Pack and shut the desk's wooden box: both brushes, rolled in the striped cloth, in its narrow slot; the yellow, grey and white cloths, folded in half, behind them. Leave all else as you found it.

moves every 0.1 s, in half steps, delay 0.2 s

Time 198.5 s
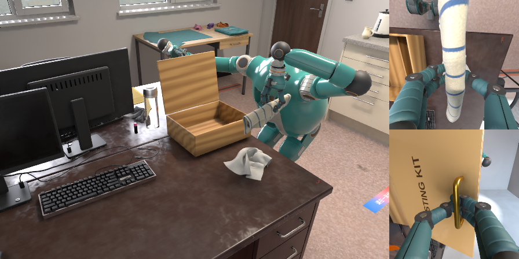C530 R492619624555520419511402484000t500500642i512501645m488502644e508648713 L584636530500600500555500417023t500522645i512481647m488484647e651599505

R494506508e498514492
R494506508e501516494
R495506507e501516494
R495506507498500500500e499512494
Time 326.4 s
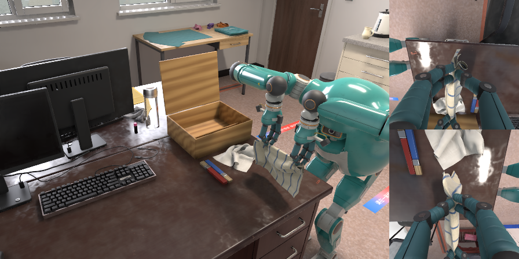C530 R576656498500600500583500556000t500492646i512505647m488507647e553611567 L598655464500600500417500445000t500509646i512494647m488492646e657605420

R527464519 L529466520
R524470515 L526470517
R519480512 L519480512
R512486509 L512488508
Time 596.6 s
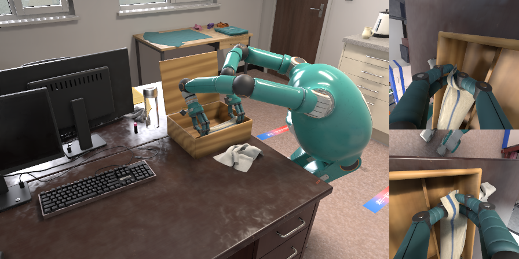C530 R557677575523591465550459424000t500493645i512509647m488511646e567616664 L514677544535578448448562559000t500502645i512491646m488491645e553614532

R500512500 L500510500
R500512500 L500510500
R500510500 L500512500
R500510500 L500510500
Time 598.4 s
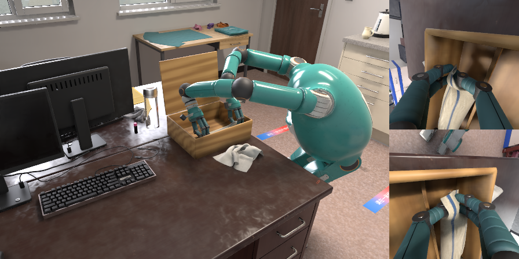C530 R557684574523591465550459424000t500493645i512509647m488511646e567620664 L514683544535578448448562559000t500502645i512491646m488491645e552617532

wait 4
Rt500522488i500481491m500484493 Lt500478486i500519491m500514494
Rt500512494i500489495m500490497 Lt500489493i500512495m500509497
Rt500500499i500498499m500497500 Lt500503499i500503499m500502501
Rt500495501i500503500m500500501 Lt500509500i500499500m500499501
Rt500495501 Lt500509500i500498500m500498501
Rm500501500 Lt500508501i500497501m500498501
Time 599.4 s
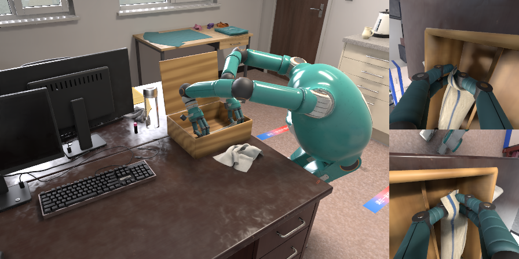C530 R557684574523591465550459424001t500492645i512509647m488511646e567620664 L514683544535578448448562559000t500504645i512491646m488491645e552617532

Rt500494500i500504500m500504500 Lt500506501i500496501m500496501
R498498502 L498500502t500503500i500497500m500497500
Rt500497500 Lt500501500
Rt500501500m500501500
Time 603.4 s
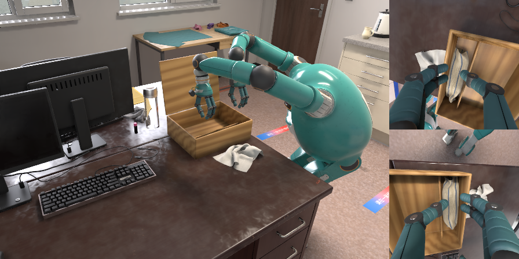C530 R557654580509598484562482423022t500480646i512519647m488519647e573599660 L517654547510598481432521571022t500520646i512481647m488481646e565596509

R514476527512482516500t500499500 L537476502512486516500t500501500i500499500
R513476528512482516500 L537476502512486516500
R513476528512480516500i500501500m500501500e521470512 L537476502514486515500t500501500i500499500m500499500e530506452
R514476527512480516500e522472514 L537474502514486515500e526516451
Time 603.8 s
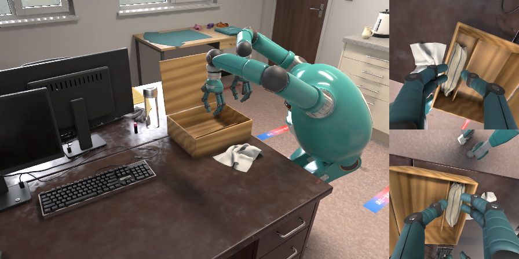C530 R560649586498600493573496432024t500479646i512520647m488520647e576593663 L525649548499600490423505564024t500521646i512480647m488480647e573593498

R514476527510482516500t500499500e514484515 L537476500512486516500m500499500e525518457
R512478526509484514500e510490516 L533480501509486514500e521516465
R509482523509486510500 L527482502509488512500e516514472
R507488515506490509500 L519486502508492508500e512510481
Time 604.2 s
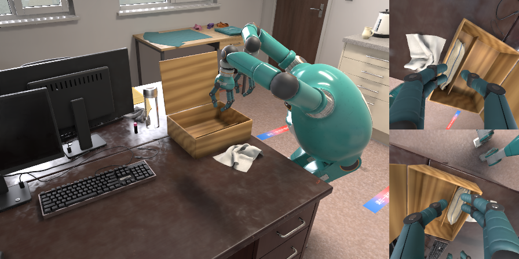C530 R562644593486599499582511444025t500478646i512521647m488521647e580588666 L533644549487599499417489555026t500522646i512479647m488479647e579595488

R504492509503494505500 L513492501505496505500e506510488
R501494506503496503500 L506496501
R500498502
hold
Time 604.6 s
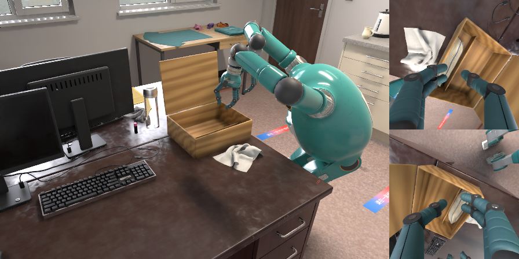C530 R564641596480598502585518450026t500478646i512521647m488521647e582586668 L537641549480598503415482550026t500522646i512479647m488479647e582598483

hold
hold
B499497502
B498493504
B497489505
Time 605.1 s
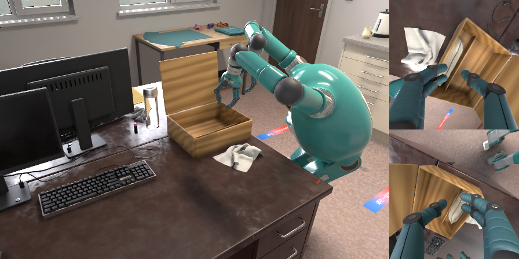C530 R564641596480598503585519451026t500478646i512521647m488521647e582586668 L537641549481598503415482550026t500522646i512479647m488479647e582598483

B496486506
B495483508
B495479510
B494476512
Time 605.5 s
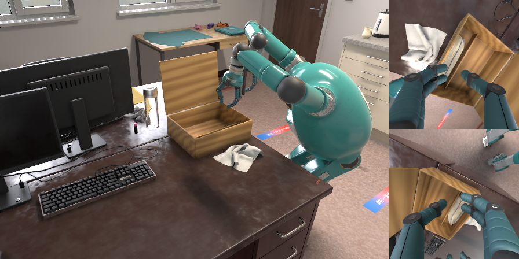C530 R566641599480598502586519452026t500478646i512521647m488521647e583586671 L539641552481598502414482549026t500522646i512479647m488479647e585598486

B493474513
B492472514
B492469516
B492467517
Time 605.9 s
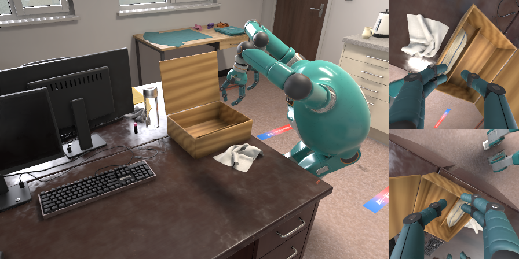C530 R569641606480598501587519455026t500478646i512521647m488521647e584586678 L545641558481598502413482545026t500522646i512479647m488479647e593598493

B491465517
B490464517
B490463518
B490462519
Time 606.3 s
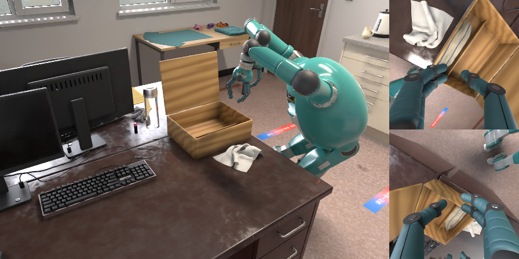C530 R574641616480598500590519460026t500478646i512521647m488521647e585586688 L552641566480598501410482541026t500522646i512479647m488479647e603598503

B490462519
B490462519
B491462519
B491462519
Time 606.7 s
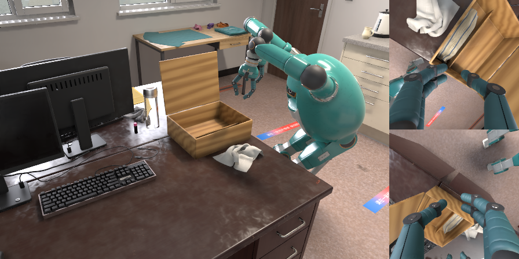C530 R579641627480598499592519465026t500478646i512521647m488521647e586586699 L560641576480598499408482535026t500522646i512479647m488479647e615598516

B490463518
B490465517
B491466517
B492468516
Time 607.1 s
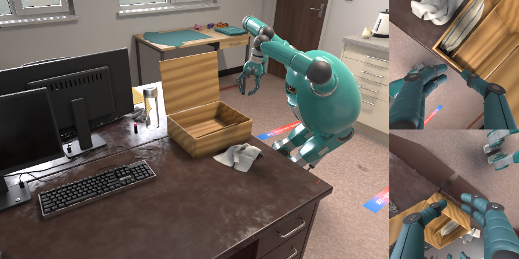C530 R583641638480598498594519470026t500478646i512521647m488521647e586586711 L567641586481598498406482530026t500522646i512479647m488479647e625598530

B492470515
B493472514
B494475512
B494478511
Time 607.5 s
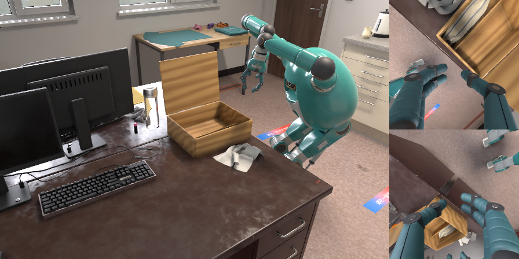C530 R586641648480598497595519475026t500478646i512521647m488521647e585586721 L573641595481598497405482526026t500522646i512479647m488479647e634598542

B495481509
B496485508
B497488506
B497491505
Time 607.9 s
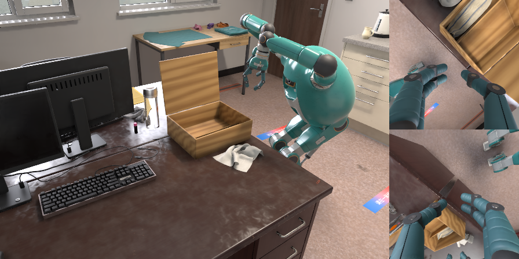C530 R588641654480598496596519478026t500478646i512521647m488521647e585586728 L576641601481598497404482523026t500522646i512479647m488479647e639598550

B498495503
hold
B501498500
B501496501
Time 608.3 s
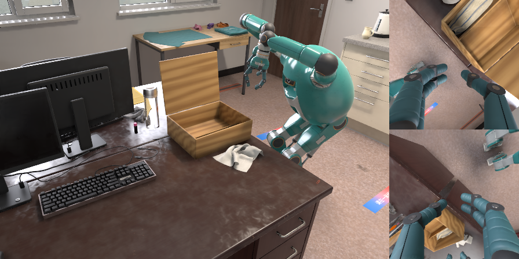C530 R589641656480598496596519479026t500478646i512521647m488521647e584586730 L578641604481598496404482521026t500522646i512479647m488479647e641598554

B502493503
B503490504
B503487504
B504484505
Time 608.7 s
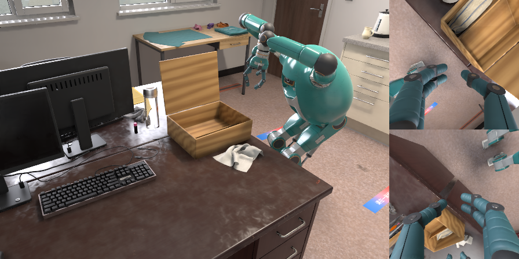C530 R588641658480598496596519480026t500478646i512521647m488521647e583586732 L577641605481598496404482521026t500522646i512479647m488479647e641598555

B505482506
B505479507
B506477508
B507475509
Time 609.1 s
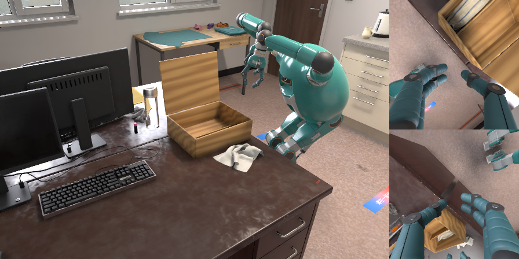C530 R585641663480598496596519481026t500478646i512521647m488521647e580586736 L575641610481598496404482519026t500522646i512479647m488479647e640598561

B507473510
B507471510
B508469511
B509468511
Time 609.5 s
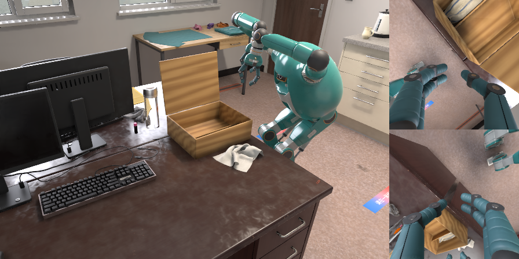C530 R581641670480598495597519484026t500478646i512521647m488521647e573586743 L572641617481598496403482516026t500522646i512479647m488479647e638598570

B509466512
B510465512
B510463513
B510462513
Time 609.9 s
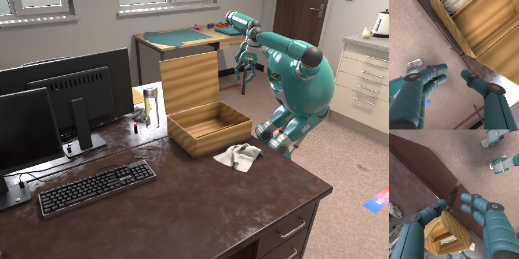C530 R574641680480598495597519487026t500478646i512521647m488521647e565586753 L568641627481598495403482513026t500522646i512479647m488479647e636598582

B510462513
B510462513
B511461514
B511461514
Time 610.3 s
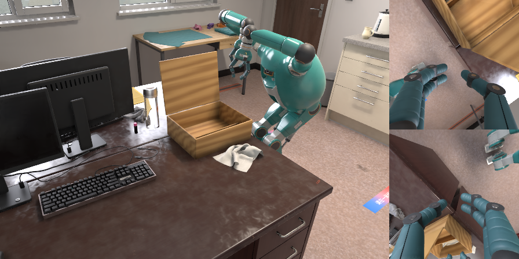C530 R567641692481598494598519491026t500478646i512521647m488521647e554586763 L562641638481598494402482509026t500522646i512479647m488479647e632598595

B511461514
B510461514
B510462513
B510463513
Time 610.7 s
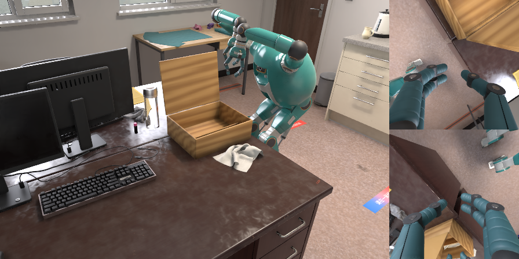C530 R558641702481598493598519496026t500478646i512521647m488521647e543586774 L556641648482598493402482505026t500522646i512479647m488479647e628598609

B510463513
B510464513
B509466512
B509467511
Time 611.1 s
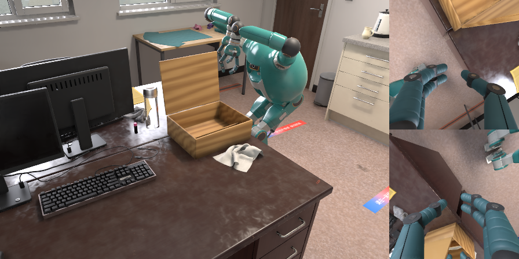C530 R550641713481598492598519500026t500478646i512521647m488521647e532586783 L550641659482598493402482501026t500522646i512479647m488479647e623598622

B508469511
B508471510
B507472510
B507474509
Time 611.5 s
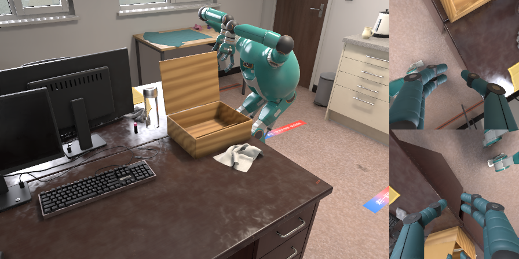C530 R542641721482598491598519503026t500478646i512521647m488521647e521586791 L544641667482598492402482497026t500522646i512479647m488479647e619598634

B506477508
B506479507
B505481507
B504484506
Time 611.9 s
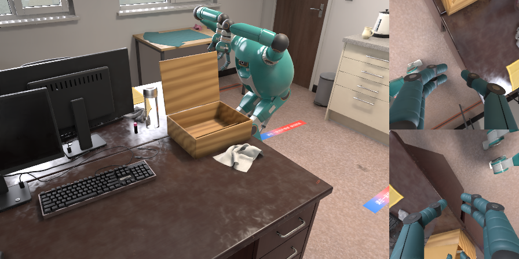C530 R536641728482598491598519506026t500478646i512521647m488521647e513586797 L540641674482598491402482495026t500522646i512479647m488479647e615598642

B503487504
B503490503
B502492503
B501495502
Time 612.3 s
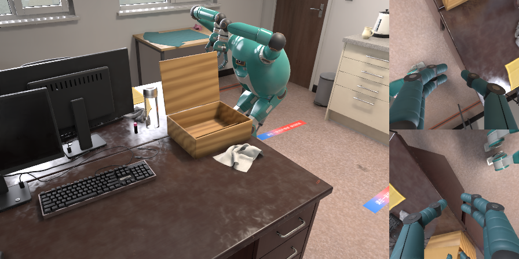C530 R533641732482598491598519507026t500478646i512521647m488521647e508586801 L537641678483598491402482493026t500522646i512479647m488479647e612598648

hold
B502498501
B507494501
B513489502
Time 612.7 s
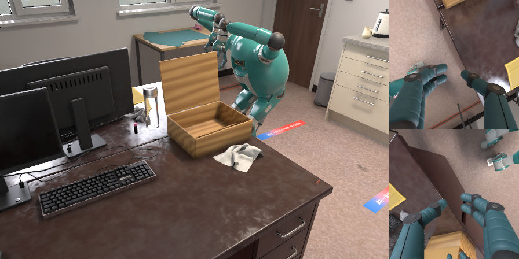C530 R532641733482598490598519508026t500478646i512521647m488521647e506586802 L536641679483598491402482493026t500522646i512479647m488479647e611598650

B519485504
B524480505
B529476505
B533473506
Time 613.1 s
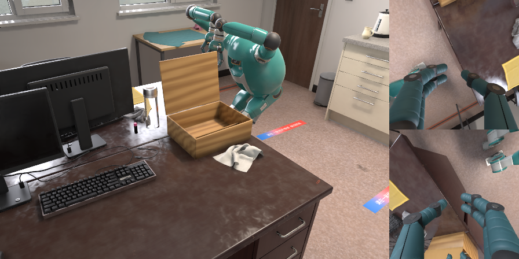C530 R524641733482598490598519509026t500478646i512521647m488521647e499586803 L529641680483598491402482492026t500522646i512479647m488479647e606598651

B537470507
B540468508
B542466508
B543465508
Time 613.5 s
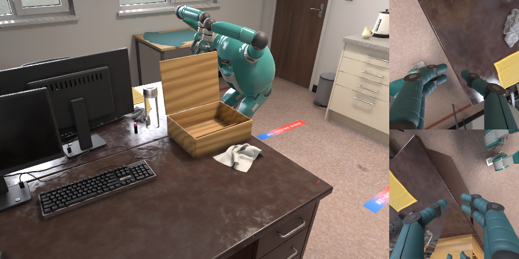C530 R506641735482598490598519510026t500478646i512521647m488521647e481586804 L512641682483598491402482490026t500522646i512479647m488479647e590598655

B544464509
B545464509
B544464508
B543465508
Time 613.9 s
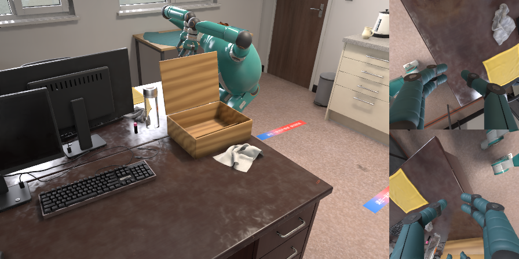C530 R483641737483598490597519513026t500478646i512521647m488521647e456586806 L490641684483598490402482487026t500522646i512479647m488479647e570598659

B540467508
B537469507
B534472507
B530476506
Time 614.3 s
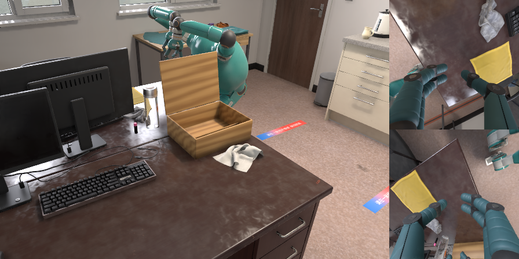C530 R460641739483598489597519515026t500478646i512521647m488521647e432586806 L469641686483598490403482485026t500522646i512479647m488479647e549598662

L502500500 B525480505
B520484504
B515488503
B509492501
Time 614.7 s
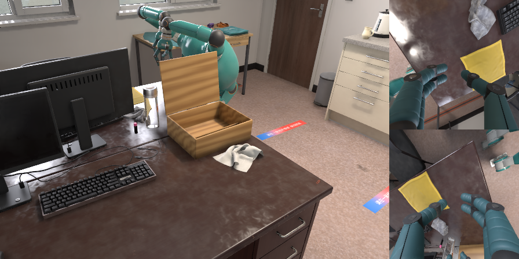C530 R445641739483598489597519517026t500478646i512521647m488521647e414586806 L455641686484598489403482483026t500522646i512479647m488479647e534598665

hold
hold
hold
hold
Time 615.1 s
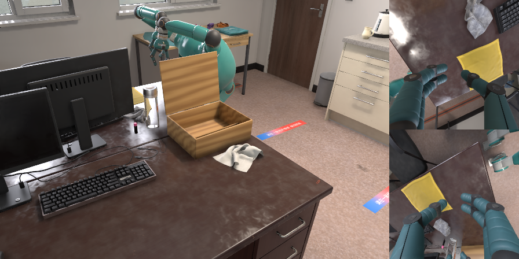C530 R441641740483598489597519517026t500478646i512521647m488521647e409586807 L451641687484598489403482483026t500522646i512479647m488479647e529598665

hold
hold
hold
R491502498500498500500 L494502499500498500500
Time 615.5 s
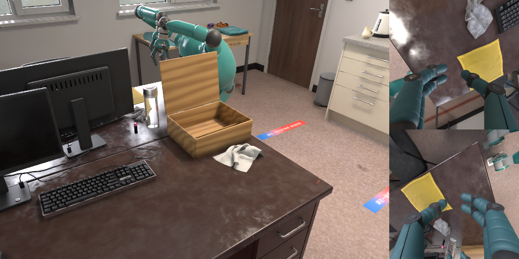C530 R441641740483598489597519517026t500478646i512521647m488521647e409586807 L451641687484598489403482483026t500522646i512479647m488479647e529598665

R478506493502496500500 L485506497502496500500
R463510490502496498500 L477510497502496498500
R452512486502494498500 L470512496502494498500
R441516483503492497500 L462516494504490499500
R434520480503490497500e482526502 L457520493504488499500
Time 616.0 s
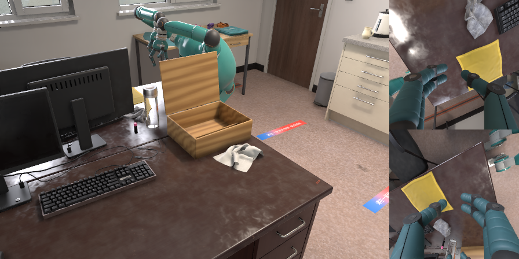C530 R437642738484598489596518520026t500478646i512521647m488521647e407588807 L449642686485598490403483481026t500522646i512479647m488479647e526598665

R432524479503488497500e484524502 L455524492503490497500
R434524478504488499500 L455526492503490497500
R434526480504490499500 L455526490503490497500
R436530480503490497500 L455528490503488497500
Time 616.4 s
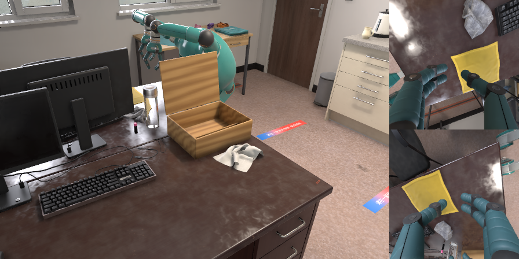C530 R423646734487599491595515528026t500478646i512521647m488521647e403594808 L440647685487599491405485473026t500522646i512479647m488479647e517598666

R438530479503490497500 L457530489502488500500
R438530479503490497500 L457530489502490500500
R440532479504490499500e497522486 L458530487504490499500
R440534479504490499500 L458534487503490497500
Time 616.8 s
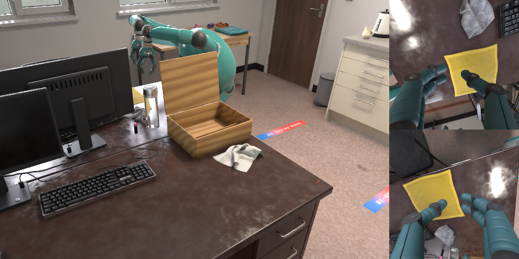C530 R409653730490599493593512536026t500478646i512521647m488521647e400601806 L430653682490599493407488464026t500522646i512479647m488479647e508600668

R442534478502490498500 L458534487503490497500e456512514
R442536478503490495500 L458536487503490495500e455514516
R444538478503490495500 L458538487503490495500e455520516
R446542477503490495500 L460544485503490495500
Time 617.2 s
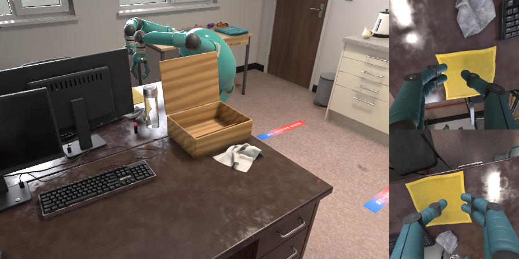C530 R395660725493600495590509543026t500478646i512521647m488521647e399607802 L420660680493600495410491457026t500522646i512479647m488479647e498604670

R446544479503490497500 L460546485503490497500
R448546481503490497500 L460546485503490497500
R455542482503492497500 L464542486503492495500
R461536482502494498500 L471536488503494495500
